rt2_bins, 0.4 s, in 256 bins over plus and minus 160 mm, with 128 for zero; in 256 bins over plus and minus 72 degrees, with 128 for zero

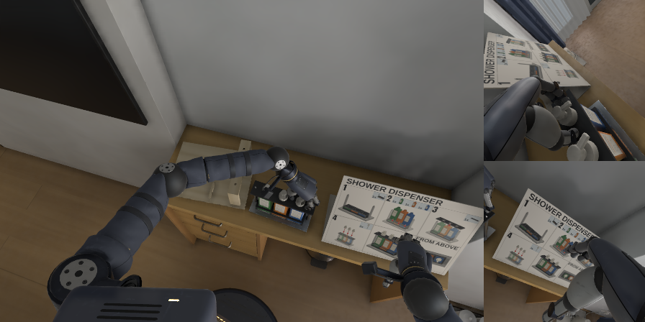R 430 -350 1143, 0 0 -100, 100 0 0, 96, tips 15 -12 123, 21 106 124, 4 106 125, -13 107 122, -28 104 102. L 552 -77 977, 1 1 -100, 7 100 1, 42, tips 15 -18 124, 24 -75 125, 7 -76 125, -10 -41 64, -22 -40 58. Base. Camera 157 -108 1995, 40 24 -89, 42 -90 -6

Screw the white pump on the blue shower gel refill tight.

0 128 128 128 128 128 128 0 128 128 128 128 128 128 128 128 128 128 128 128 128 128 128 127 128 154 128 128 128 137 128 129 128 128 127 128 128 127 128 128 129 129 129 128 129 128 128 128
